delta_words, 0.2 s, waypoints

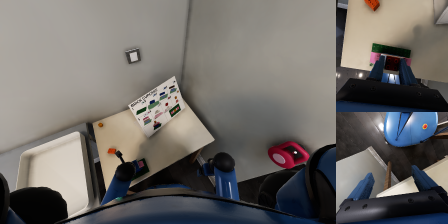R 213 735 126, 0 100 0, -100 0 -6, 94. L -212 782 170, -16 94 30, 88 0 47, 38. Base. Camera 904, 0 82 58, 100 0 0

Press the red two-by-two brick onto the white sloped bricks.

R right 0 L right 0 tipaway 0 open 8 B500500500
